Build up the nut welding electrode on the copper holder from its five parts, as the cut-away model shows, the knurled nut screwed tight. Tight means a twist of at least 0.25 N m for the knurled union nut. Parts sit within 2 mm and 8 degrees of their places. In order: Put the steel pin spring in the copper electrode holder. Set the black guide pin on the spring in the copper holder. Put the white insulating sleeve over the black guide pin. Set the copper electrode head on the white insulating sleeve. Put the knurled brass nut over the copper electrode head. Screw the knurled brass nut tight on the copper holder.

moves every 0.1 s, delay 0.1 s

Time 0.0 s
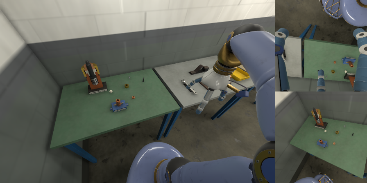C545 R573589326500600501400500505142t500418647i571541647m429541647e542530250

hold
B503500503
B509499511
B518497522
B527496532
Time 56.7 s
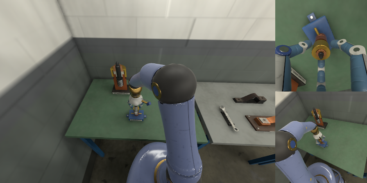C545 R498653356500600500419500441047t500469647i527516647m473516646e520540295

R500499500499450500500t500506500i495497500
R500499500499460500500t500506500i495497500m505497500
R500500500500475500500t500501500i499499500m505497500
R500500500500498500500t500500499m505497499
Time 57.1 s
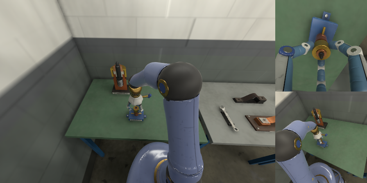C545 R498653356500600500472500404037t500474647i523514647m477513647e524540297

R500500499500520500500t500506497i493495497m506497497
R500501500501537500500t500514495i484491493m513493494e492500496
R500500500501548500500t500515495i482491492m514491493
R500500500500552500500t500515495i482491492m514490493
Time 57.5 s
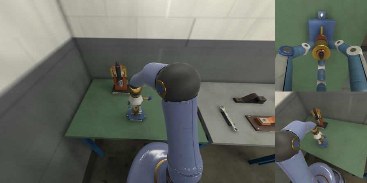C545 R498653356500600500440500420035t500475647i523513647m479513646e523540296

R500500500500552500500t500516494i480490491m516489492
R500500499500552500500t500517492i479488489m518488490
R500500499500552500500t500518492i478488488m519487489e489501495
R500500500500553500500i479488489
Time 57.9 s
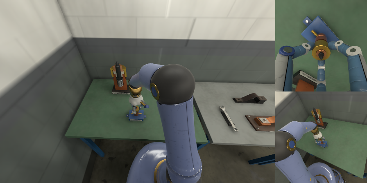C545 R499653356500600500401500487034t500475647i522513647m479513646e519540295

R499500500500552500500i479487489
R499500500500552500500
R499500500500553500500
R499500500500552499500
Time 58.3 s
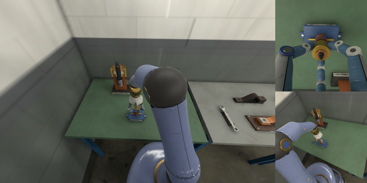C545 R499653356500600500421500562033t500475647i521513647m479512646e515541293

R499500500500552499500e487502495
R499500500501553500500
R499500500501552500500
R499500500500552500500
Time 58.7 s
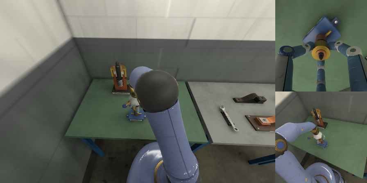C545 R499654356500600500489500599034t500475647i521513646m479512646e510541292

R499500500500552500500e485504495
R499500500500552499500
R499500500500552499500
R500500500500552500500
